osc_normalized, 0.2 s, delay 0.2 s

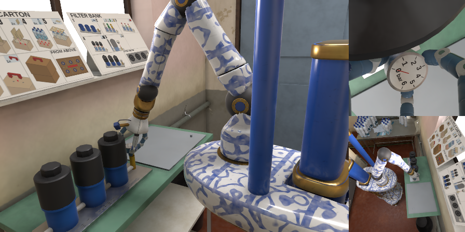R 475 121 103, 35 14 -93, 75 -63 19, 45, tips 0 -33 146, 25 15 146, -26 15 146. Base. Camera -276 679 541, 64 -70 -32, -75 -66 -5

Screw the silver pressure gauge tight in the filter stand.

[0.000, 0.000, 0.000, 0.004, -0.001, -0.015, 0.38, 0.000, -0.079, 0.022, 0.103, 0.056, 0.047, -0.093, 0.065, 0.041, 0.000, 0.000, 0.000]
